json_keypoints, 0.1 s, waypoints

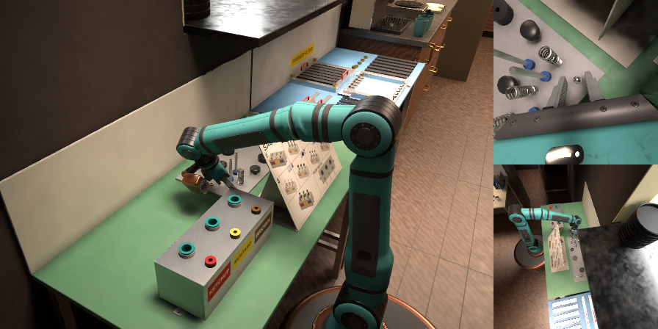R 579 -77 845, -33 -45 -83, -80 60 0, 34. Base. Camera -27 892 1666, 41 -73 -54, -86 -51 3
{"arm": {"points": [618.7, -23.2, 944.0, 600.2, -93.6, 844.8, 556.9, -61.4, 844.7]}, "base": [0.0, 0.0, 0.000]}

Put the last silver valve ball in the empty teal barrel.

{"arm": {"points": [619.4, -23.2, 926.4, 601.1, -93.5, 827.2, 557.8, -61.3, 827.1]}, "base": [0.0, 0.2, 0.000]}
